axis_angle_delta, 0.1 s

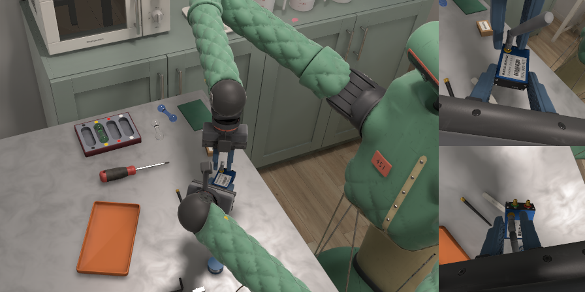R 529 -268 129, 8 11 -99, -80 60 0, 24. L 560 -231 103, -70 -51 -50, -58 81 -1, 45. Camera 1140 473 1164, -44 -55 -71, -81 58 6

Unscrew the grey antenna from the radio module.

right position: 0.0 0.0 0.0; rotation: -0.46 0.64 -0.62 0.1; gripper: 2.8
left position: 0.0 0.0 0.0; rotation: -0.36 0.07 0.93 0.1; gripper: 3.5
